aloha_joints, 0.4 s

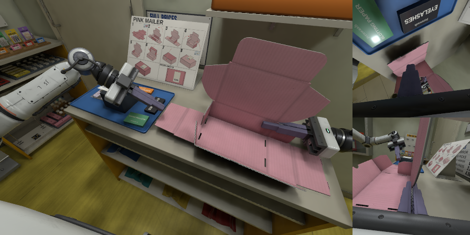R joints 32 30 -6 67 -66 89 -81, 543 -178 863, 14 99 -7, 99 -14 0, 3. L joints 47 59 -38 98 -68 71 -83, 498 183 889, 17 -78 -60, 90 -12 42, 0. Torso joints 246. Base. Head 16 45. Camera 147 23 1217, 68 20 -71, 28 -96 0
[0.828, 1.023, -0.655, 1.714, -1.193, 1.245, -1.445, 0.00, 0.566, 0.516, -0.112, 1.166, -1.148, 1.552, -1.406, 0.02, 0.246, 0.000, 0.000, 0.000, 0.281, 0.787]

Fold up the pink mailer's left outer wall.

[0.733, 1.027, -0.689, 1.629, -1.168, 1.194, -1.617, 0.00, 0.558, 0.502, -0.096, 1.128, -1.125, 1.568, -1.444, 0.00, 0.244, 0.000, 0.000, 0.000, 0.278, 0.786]
